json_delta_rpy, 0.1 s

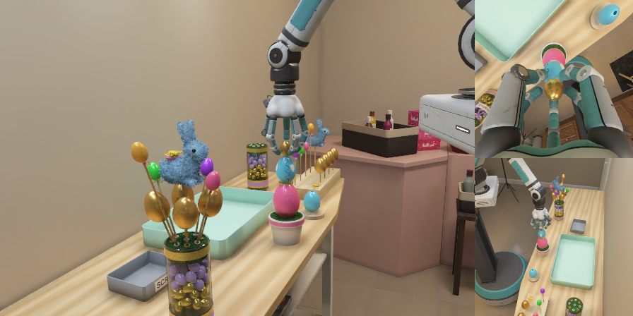R 461 -281 277, 0 0 -100, -92 40 0, 43, tips 0 -30 147, 28 -9 147, 18 24 147, -17 24 147, -28 -9 146. Base. Camera 462 848 507, 12 -97 -22, -99 -11 -4

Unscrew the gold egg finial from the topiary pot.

{"arm": {"position": {"x": 0.3, "y": 0.3, "z": 2.1}, "rotation": {"roll": 0.0, "pitch": 0.0, "yaw": 0.2}, "grip": 0.23, "thumb": {"thumb_x": 0.0, "thumb_y": 2.5, "thumb_z": 0.0}, "index": {"index_x": -2.4, "index_y": 1.0, "index_z": 0.0}, "middle": {"middle_x": -1.5, "middle_y": -1.9, "middle_z": 0.0}, "ring": {"ring_x": 2.0, "ring_y": -2.4, "ring_z": 0.0}, "little": {"little_x": 2.0, "little_y": 0.6, "little_z": 0.5}}}
